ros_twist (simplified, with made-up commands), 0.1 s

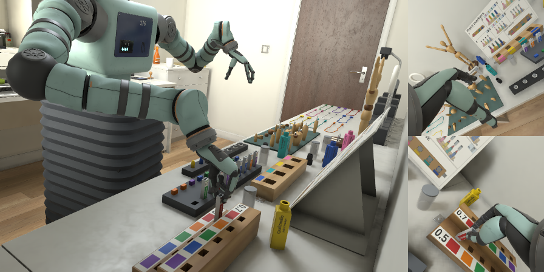R 551 -309 89, 2 0 -100, 99 -16 2, 1, tips 14 28 105, 14 46 105, 5 38 53. L 359 331 266, 0 0 -100, -100 0 0, 81, tips 13 10 103, 18 -89 104, 3 -90 105. Base. Camera 722 -863 396, -36 89 -29, 91 40 10

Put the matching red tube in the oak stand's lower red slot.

right_twist: {linear: {x: 0.003, y: -0.005, z: -0.041}, angular: {x: 0.01, y: 0.05, z: 0.00}}
right_gripper: {position: 0.000}
right_thumb: {thumb_x: 0.000, thumb_y: 0.000, thumb_z: 0.000}
right_index: {index_x: 0.000, index_y: 0.000, index_z: 0.000}
right_middle: {middle_x: 0.000, middle_y: 0.000, middle_z: 0.000}
left_twist: {linear: {x: 0.000, y: 0.000, z: 0.000}, angular: {x: 0.00, y: 0.00, z: 0.00}}
left_gripper: {position: 0.081}
left_thumb: {thumb_x: 0.000, thumb_y: 0.000, thumb_z: 0.000}
left_index: {index_x: 0.000, index_y: 0.000, index_z: 0.000}
left_middle: {middle_x: 0.000, middle_y: 0.000, middle_z: 0.000}
cmd_vel: {linear: {x: 0.000, y: 0.000}, angular: {z: 0.00}}
